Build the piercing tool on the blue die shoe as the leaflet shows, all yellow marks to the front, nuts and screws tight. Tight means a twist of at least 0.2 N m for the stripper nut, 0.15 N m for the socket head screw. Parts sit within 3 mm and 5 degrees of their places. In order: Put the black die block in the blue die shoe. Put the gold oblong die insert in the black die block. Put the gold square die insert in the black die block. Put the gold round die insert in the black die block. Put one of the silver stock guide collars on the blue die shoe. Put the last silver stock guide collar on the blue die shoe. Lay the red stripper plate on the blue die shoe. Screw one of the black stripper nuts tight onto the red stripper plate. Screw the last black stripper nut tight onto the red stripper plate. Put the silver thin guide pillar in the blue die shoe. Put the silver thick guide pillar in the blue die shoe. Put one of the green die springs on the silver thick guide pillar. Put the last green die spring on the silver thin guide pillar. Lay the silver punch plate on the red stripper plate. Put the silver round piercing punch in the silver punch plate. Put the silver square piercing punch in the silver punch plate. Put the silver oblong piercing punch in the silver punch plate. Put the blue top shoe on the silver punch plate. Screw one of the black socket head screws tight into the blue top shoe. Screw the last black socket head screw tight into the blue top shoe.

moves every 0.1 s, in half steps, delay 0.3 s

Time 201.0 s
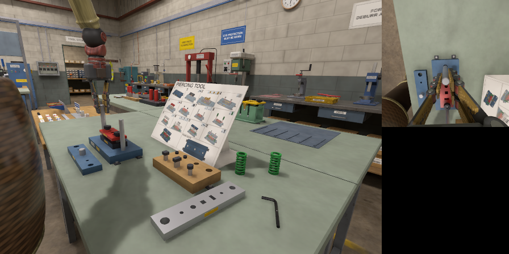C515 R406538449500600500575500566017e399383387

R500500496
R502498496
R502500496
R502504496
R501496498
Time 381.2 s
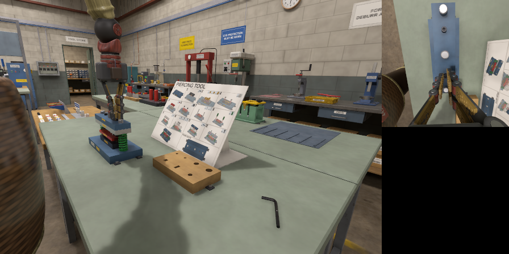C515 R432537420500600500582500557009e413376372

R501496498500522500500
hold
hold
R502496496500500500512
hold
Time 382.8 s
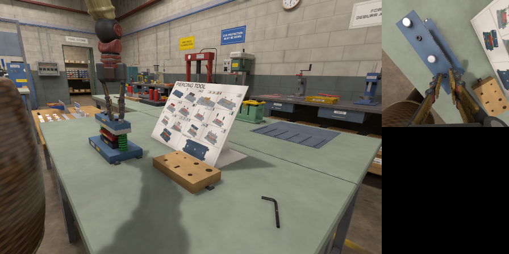C515 R433537420500600499598500517021e413376372

R502498496500384500500
R502496496500384500500
R502496496500386500500
R502496496500386500500
R503498497500386500500
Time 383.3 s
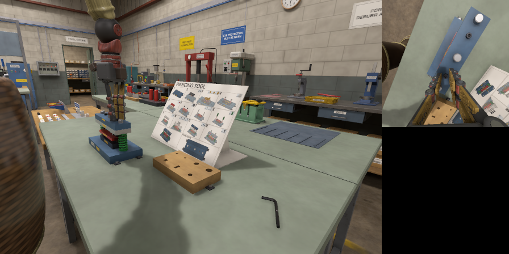C515 R433538420500600500521500598021e413376372

R503498499500386500500
R501496498501386498500
R501496498501386498500
R501496498500386500500
R501498498500386500500
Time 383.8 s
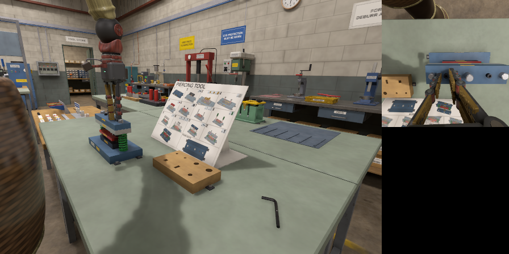C515 R433538420500600500424500565021e414376372

R501498498500384500500
R499498497499384497500
R501496498501386498500
R499496497500386500500
R499496497500386500500
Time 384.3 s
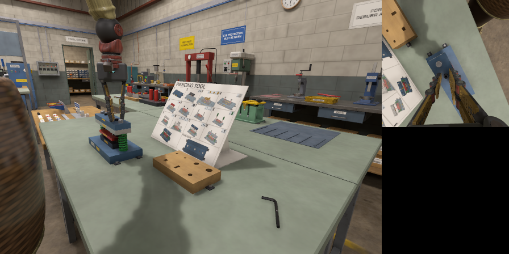C515 R433538420499600500407499463021e414376372

R499496497500386500500
R499496497501386498500
R501498498501386498500
R500502496500384500500
R500502496500396500479
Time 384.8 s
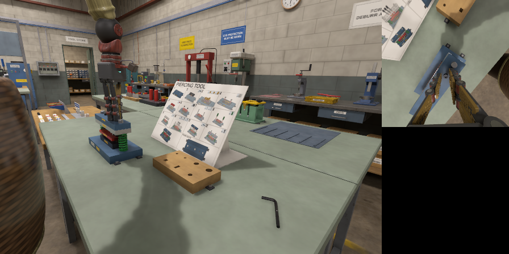C515 R433537420500600500488500401021e413376373

R501500498500438500500
R501500498
hold
hold
hold
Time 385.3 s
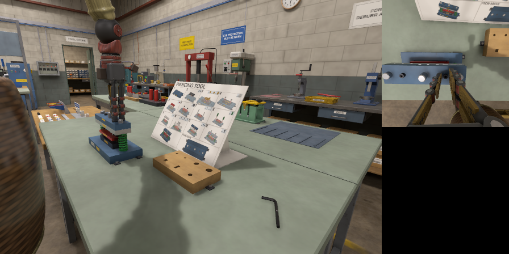C515 R433538420500600500571500430021e413376373

hold
hold
R501498498501510498500
R501498498500552500500
R501498498502594501500
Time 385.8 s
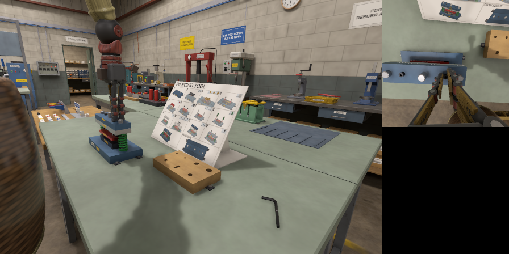C515 R433538420500600500572500431011e413377373

R501498498502612501500
R501498498502614501500
R501498498502614501500
R501498498502616501500
R502498496503616499500
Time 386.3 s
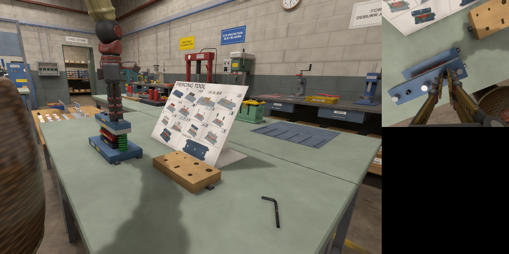C515 R433538420500600499522499402010e413377373

R502498496503614499500
R503498497500614500500
R502498496502616501500
R502498496502616501500
R502498496502614501500
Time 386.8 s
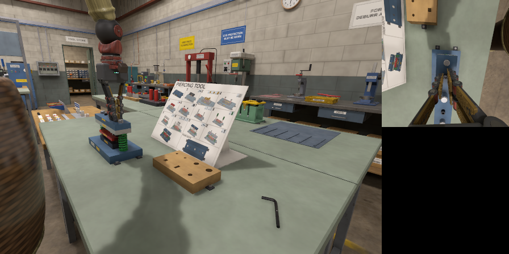C515 R433538420500600500424500434010e414377373

R502498496503614499500
R502498496502616501500
R502498496502616501500
R502498496502614501500
R502498496502616501500
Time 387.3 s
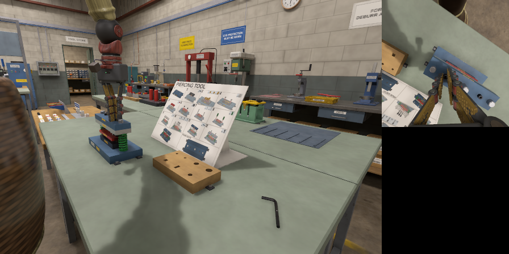C515 R433538420500600499406500535010e414377373

R500498496502616501500
R502498496500614500500
R502498496500616500500
R501498498502616501500
R501498498503616499500
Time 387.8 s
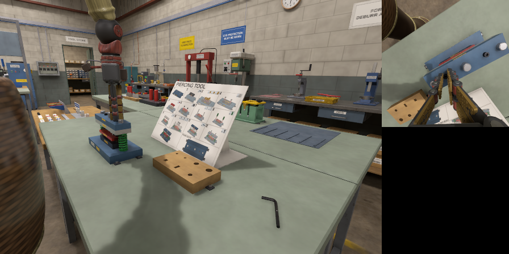C515 R433538420500600500487500599011e414376373

R501498498500616500500
R499498497500614500500
R501498498502614501500
R501498498502606501500
R501498498500564500500
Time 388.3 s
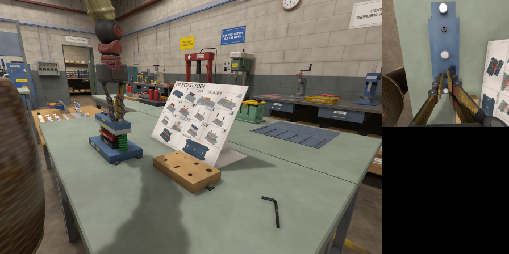C515 R433538420500600500582500558011e414376373

hold
hold
R501498498501502498500
R501498498501506498500
R501496498502510501500
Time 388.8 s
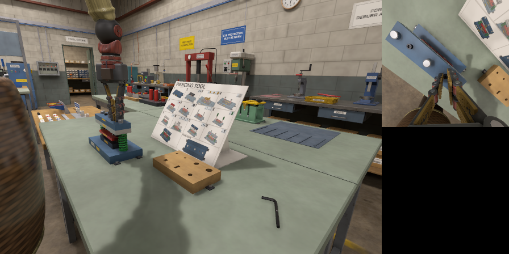C515 R433538420500600500600500491011e413376373

R501496498502510501500
hold
hold
R501496498500500500512
hold
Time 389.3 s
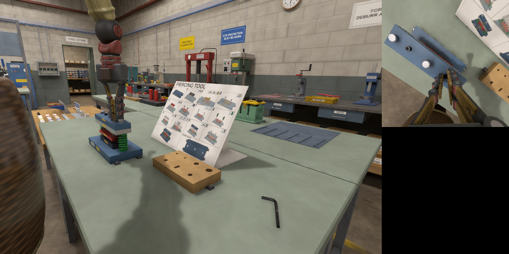C515 R433538420500600500599500486010e413376373

hold
hold
hold
hold
hold
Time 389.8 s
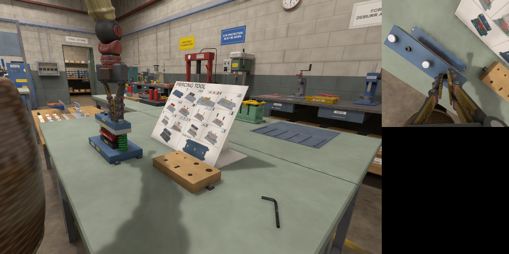C515 R433538420500600499599500485011e413376373

hold
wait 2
R500498496500450500500
R501496494501402498500
R501496494501384498500
R502496496500382500500
